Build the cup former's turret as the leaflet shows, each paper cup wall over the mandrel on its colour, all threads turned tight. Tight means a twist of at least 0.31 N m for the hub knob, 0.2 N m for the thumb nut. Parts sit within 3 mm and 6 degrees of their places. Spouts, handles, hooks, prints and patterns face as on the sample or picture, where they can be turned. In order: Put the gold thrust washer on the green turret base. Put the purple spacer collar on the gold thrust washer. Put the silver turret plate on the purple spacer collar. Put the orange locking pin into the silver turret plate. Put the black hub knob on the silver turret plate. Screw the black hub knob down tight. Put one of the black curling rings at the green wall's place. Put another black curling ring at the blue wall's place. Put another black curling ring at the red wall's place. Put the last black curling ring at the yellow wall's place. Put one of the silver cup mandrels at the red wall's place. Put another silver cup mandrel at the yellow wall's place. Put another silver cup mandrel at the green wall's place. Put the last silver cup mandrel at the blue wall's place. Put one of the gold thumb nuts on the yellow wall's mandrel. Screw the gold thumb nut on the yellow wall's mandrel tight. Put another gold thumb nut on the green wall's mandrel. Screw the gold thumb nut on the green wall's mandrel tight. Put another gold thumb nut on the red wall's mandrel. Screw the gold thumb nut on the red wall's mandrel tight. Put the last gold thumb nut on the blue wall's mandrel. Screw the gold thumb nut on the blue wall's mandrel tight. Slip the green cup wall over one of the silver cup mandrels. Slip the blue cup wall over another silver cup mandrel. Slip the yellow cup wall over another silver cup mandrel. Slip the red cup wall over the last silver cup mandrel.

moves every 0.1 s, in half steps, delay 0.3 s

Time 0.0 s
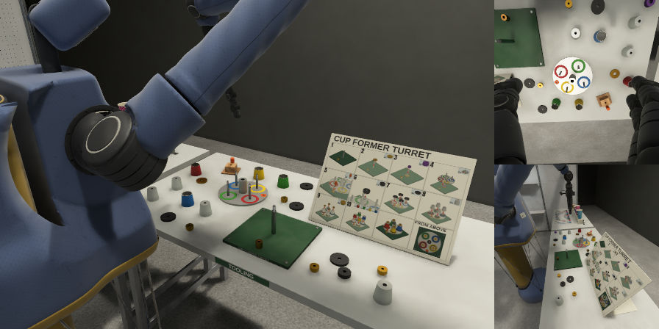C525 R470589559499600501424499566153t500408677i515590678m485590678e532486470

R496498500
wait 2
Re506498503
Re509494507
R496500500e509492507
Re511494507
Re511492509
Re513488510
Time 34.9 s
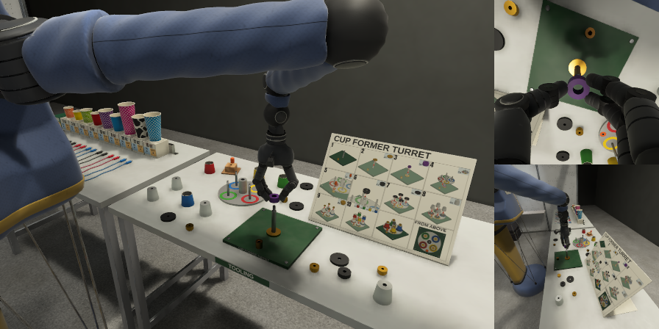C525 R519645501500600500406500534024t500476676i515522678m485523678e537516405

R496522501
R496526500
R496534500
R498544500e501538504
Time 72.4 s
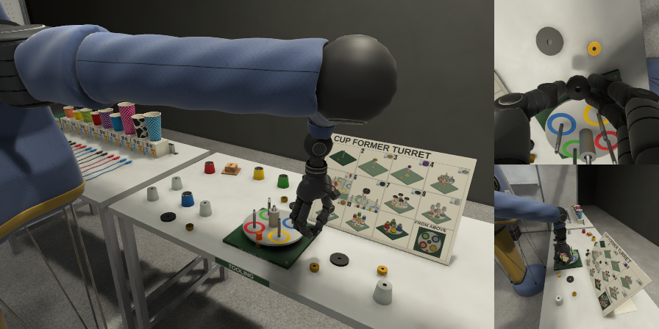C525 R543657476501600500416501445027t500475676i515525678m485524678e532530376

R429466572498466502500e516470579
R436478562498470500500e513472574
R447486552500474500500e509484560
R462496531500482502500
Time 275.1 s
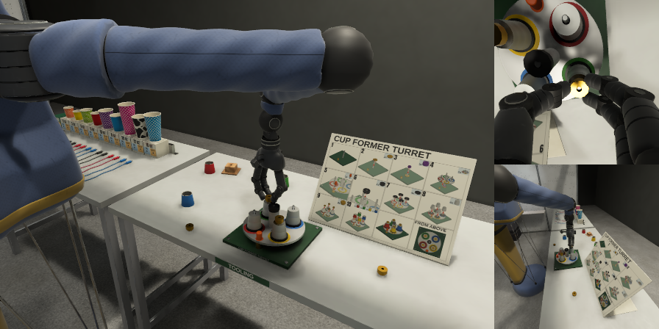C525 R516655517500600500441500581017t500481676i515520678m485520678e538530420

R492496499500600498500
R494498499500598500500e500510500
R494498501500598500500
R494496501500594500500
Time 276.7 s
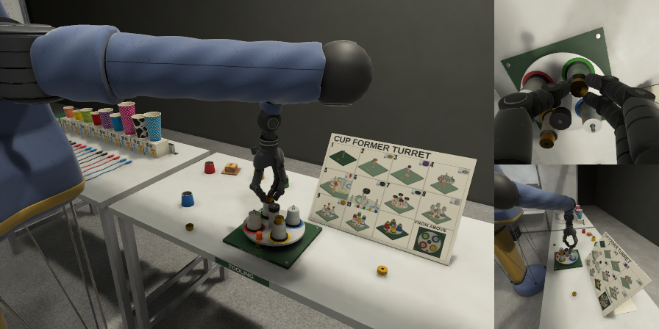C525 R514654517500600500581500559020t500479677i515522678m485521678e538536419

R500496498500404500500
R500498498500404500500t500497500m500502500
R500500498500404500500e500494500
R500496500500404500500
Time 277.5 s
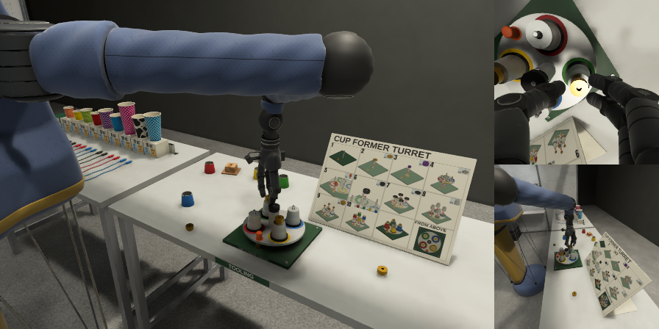C525 R515654517500600500466500594032t500472677i515526678m485526678e538532419

R498496500500402500500e502490502
R498498500500404500500
R498496504500404500500
R498496504500404500500e499490510
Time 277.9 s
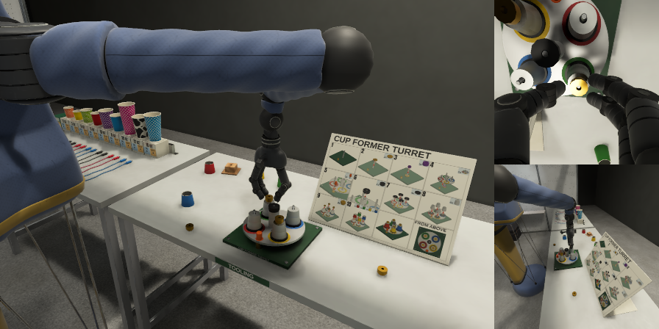C525 R516654517500600500413500549032t500472677i515526678m485526678e538530420

R498498504500404500500
R496496501500402500500e499486510
R496496501500400500500
R496496503500398500500
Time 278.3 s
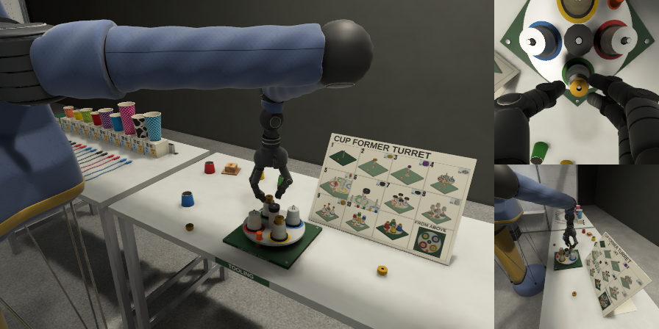C525 R516654518500600500402500480032t500472677i515526678m485526678e538527422

R494498499500400500500e499490506
R494498499500398500500
R494496499500400500500
R494498499500400500500e500490504
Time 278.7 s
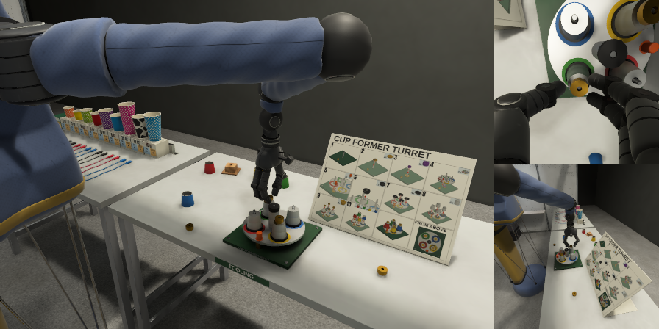C525 R516654519500600499441499420032t500472677i515526678m485526678e538525424

R494498499500398502500
R494498499500400502500
R494498499500400500500e500490502
R496498498500398500500
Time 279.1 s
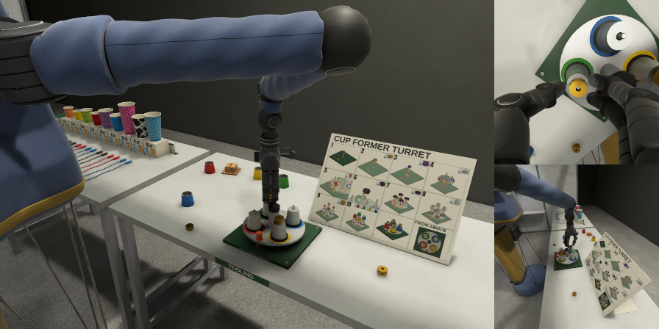C525 R515654518500600499511499401032t500472677i515526678m485526678e538522425

R496498498500400500500e500484504
R496496498500398500500
R496496498500400500500
R497500496500400502500e497488506
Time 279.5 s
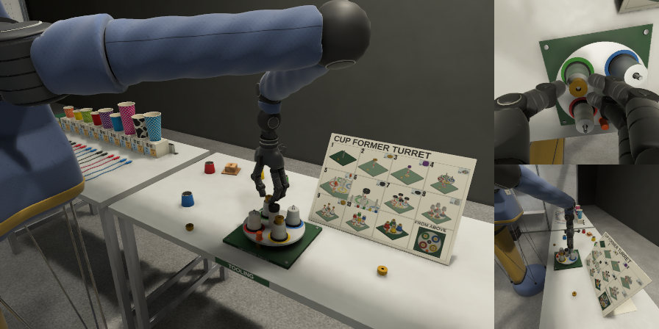C525 R514654518500600499575499434032t500472677i515526678m485526678e538519426

R497498496500422502500
R496496498500462500500
hold
hold
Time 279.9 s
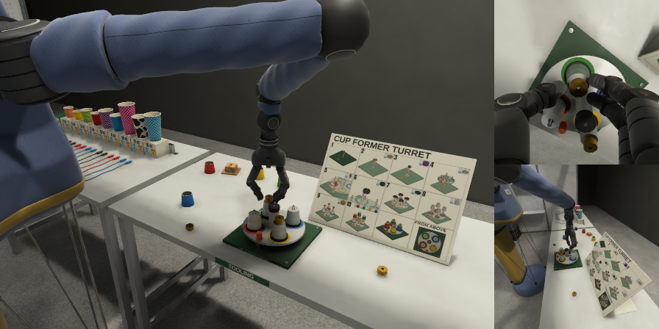C525 R514655518500600499600500501032t500472677i515526678m485526678e537515428

R498496502500502500500t500505500i500495500m500496500
R498496502500504500500t500506500m500495500
R496498500500504500500t500506500i500495500m500495500
R496498500500506500500t500506500i500494500m500495500
R496496500500512500500t500506500i500499500m500495500
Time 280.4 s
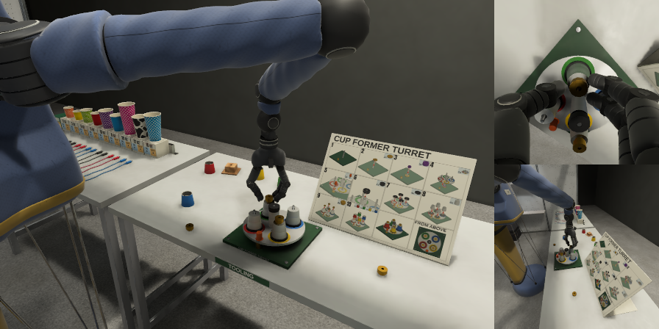C525 R514655518500600500599500510030t500473677i515525678m485526678e537514428

R498496500500526498500t500501500m500499500
R498498502500554498500t500505497i500495498m500497498
R498498502500582500500t500509496i500492497m500494497e503516494
R498498502500596500500t500510496i500491497m500492497
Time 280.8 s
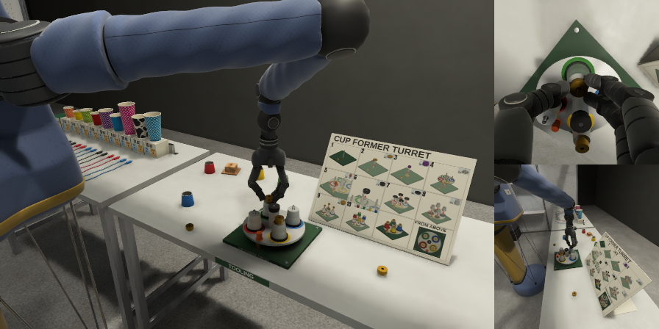C525 R514654518500600500600500505019t500479678i515521679m485521679e537515428

R500496504500598498500t500511496i500491497
R500496502500596498500t500512495i500490497m500491497e500518496
R500496502500596498500
R500496502500598498500e500514496
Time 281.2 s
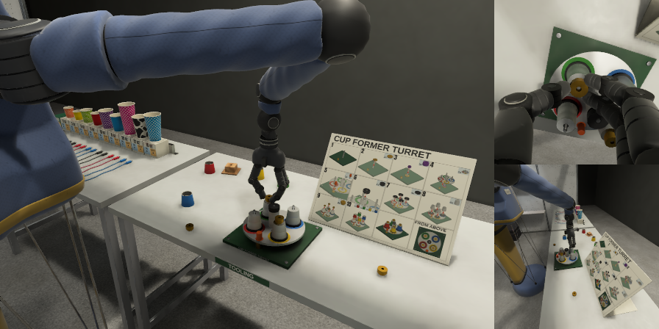C525 R514655518500600499589500454018t500480677i515520678m485520678e538517427

R500496502500600500500
R500496502500598500500
R500496502500596498500e503514490
R500496500500598498500
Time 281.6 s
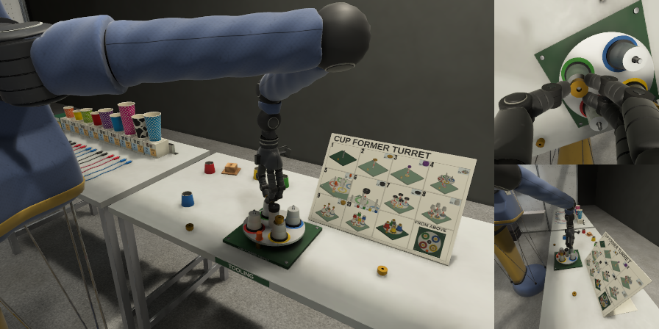C525 R515655519500600499536499407017t500481676i515520678m485520678e538521426

R500496500500598498500
R500496500500598498500
R500496498502598498500e499512490
R500496498502598498500
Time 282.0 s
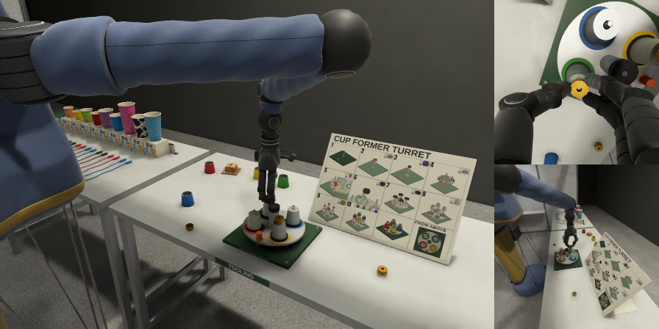C525 R515655519500600499466499406017t500481676i515520678m485520678e538524425

R500496498500598500500
R500496498500598500500
R498496498500598498500e501510492
R498496498500598498500
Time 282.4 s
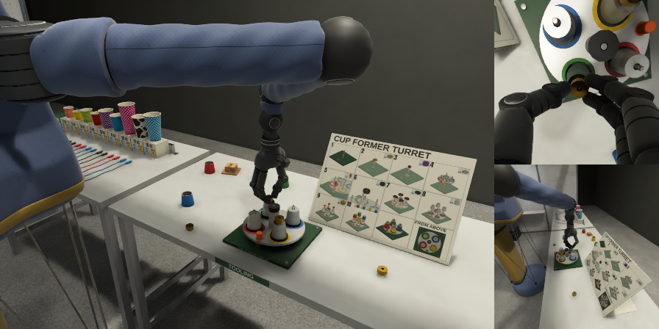C525 R516655518500600500412500452017t500481676i515520678m485520678e538526423

R498496498500598500500e501508494
R496496498500598500500
R496496500500600498500
R496496500500598498500
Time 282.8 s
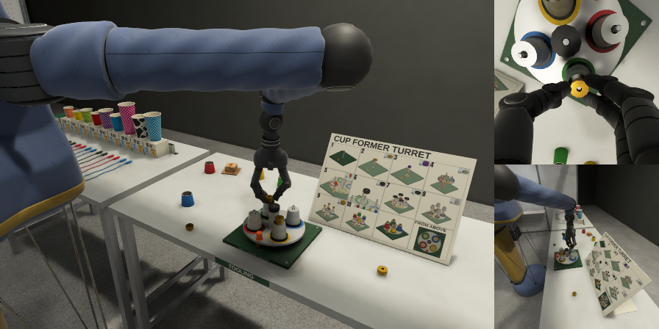C525 R516655518500600500402500522017t500481676i515520678m485520678e538529421

R496496500500598498500
R494496497500600498500
R494496499500598498500e500500498
R494496499500598500500
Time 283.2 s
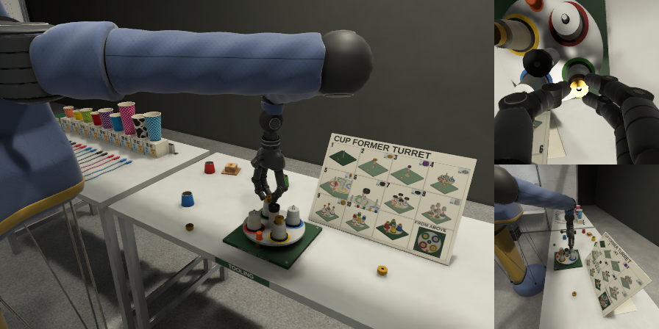C525 R516655517500600500441500581017t500481676i515520678m485520677e538532420

R494496501500598500500
R494496501500598500500
R494496501500598498500e500508500
R494496501500596498500
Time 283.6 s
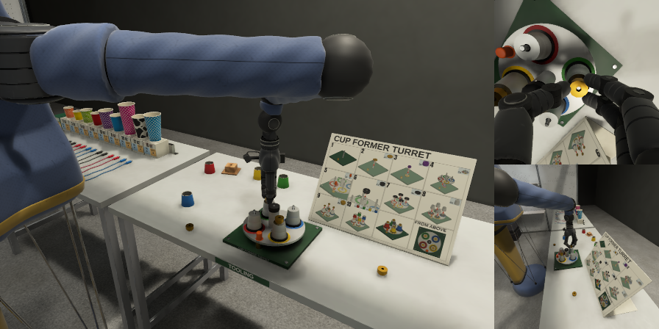C525 R515655517500600500510500600017t500480676i515520678m485520677e538533420

R496496501500586500500
R496496501500552500500
R496496500500518500500
hold
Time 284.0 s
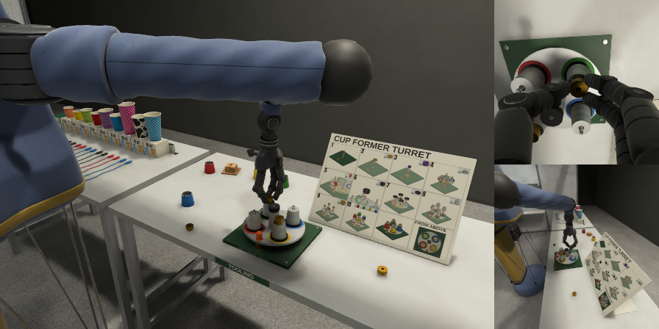C525 R515655517501600500573500569017t500480676i515519678m485519677e538536419

hold
R496496500500496500500t500507498i500494498m500496499
R496496500500494500500t500502500i500498500m500499500
R496494500500488500500t500499500i500501500m500501500
